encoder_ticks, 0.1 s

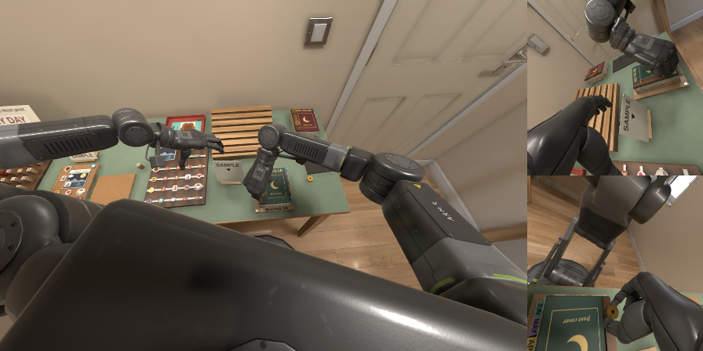R joints 62 -2 -91 73 100 -85 -97, 281 98 78, 0 0 -100, -98 19 0, 9, tips 15 29 124, 15 62 125, 7 43 70, -10 40 62, -21 40 56. L joints 96 94 -122 128 81 -34 -12, 308 314 165, 0 -1 -100, -72 69 -1, 96, tips 15 23 116, 22 -117 117, 4 -117 119, -13 -118 115, -28 -113 96. Torso joints 396. Base. Head 17 62. Camera 52 22 669, 45 13 -88, 29 -96 0
2756,2030,1013,2878,3190,1078,945,9,15,29,124,15,62,125,7,43,70,-10,40,62,-21,40,56,3145,3119,663,3506,2969,1664,1916,96,15,23,116,22,-117,117,4,-117,119,-13,-118,115,-28,-113,96,396,0,0,2048,2241,2752

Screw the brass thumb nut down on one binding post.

2752,2045,1019,2894,3186,1099,982,0,16,40,121,17,50,122,7,43,67,-10,40,59,-21,40,55,3145,3119,663,3506,2968,1664,1917,96,15,23,116,21,-117,117,4,-118,118,-13,-118,115,-28,-114,95,396,0,0,2048,2240,2752
